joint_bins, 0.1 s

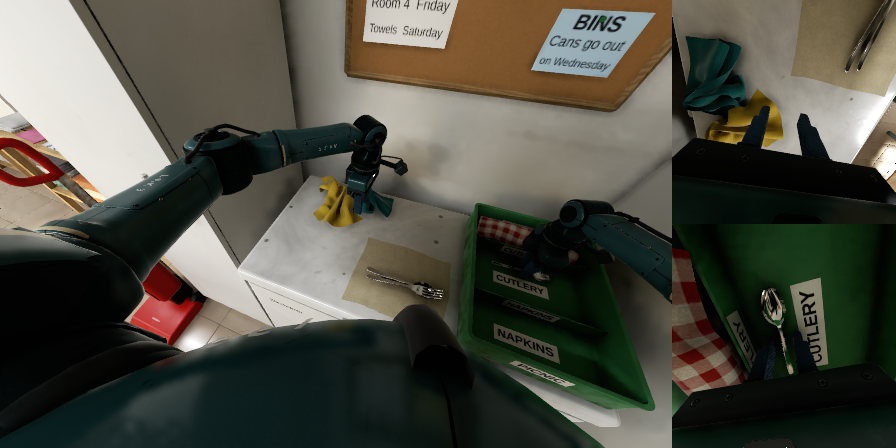R joints 64 37 -77 50 76 -74 -72, 569 -361 27, 0 -1 -100, -99 11 0, 26. L joints 77 16 -86 60 -100 84 -53, 574 102 124, 0 -1 -100, -99 12 0, 40. Torso joints 506. Base. Camera 103 24 581, 62 20 -75, 31 -95 0

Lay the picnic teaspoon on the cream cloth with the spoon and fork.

128 128 128 128 128 128 128 60 128 128 128 128 128 128 128 92 128 128 128 128
